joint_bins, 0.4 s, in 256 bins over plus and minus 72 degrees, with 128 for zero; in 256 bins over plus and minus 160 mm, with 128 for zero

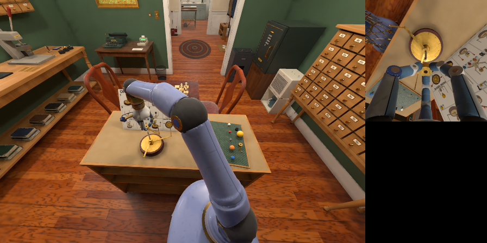R joints -37 39 13 68 -8 74 38, 457 391 208, -1 0 -100, 98 20 -1, 18, tips 0 -16 145, 13 8 145, -17 9 146. Torso joints 516. Base. Camera 19 156 740, 68 4 -74, 6 -100 0

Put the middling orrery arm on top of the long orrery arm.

126 131 127 128 127 127 129 6 128 128 128 129 128 129 128 128 128 128 128 128 128
